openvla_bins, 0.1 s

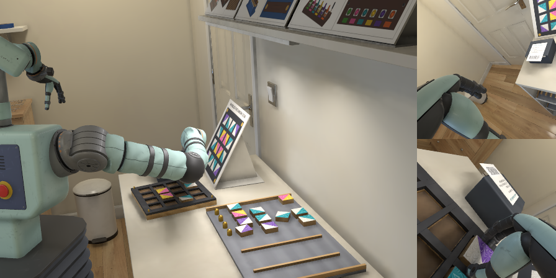R -85 146 1871, 8 95 29, -35 -25 90, 35, tips 13 15 105, 18 62 106, 3 63 105. L -519 -120 1684, 7 95 29, -24 30 -92, 81, tips 13 10 103, 18 -89 104, 3 -90 105. Base. Camera 717, -8 -95 -29

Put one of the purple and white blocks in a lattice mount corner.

128 128 128 128 128 128 68 128 123 129 128 131 128 128 130 128 128 128 128 128 128 128 255 128 128 128 128 128 128 128 128 128 128 128 128
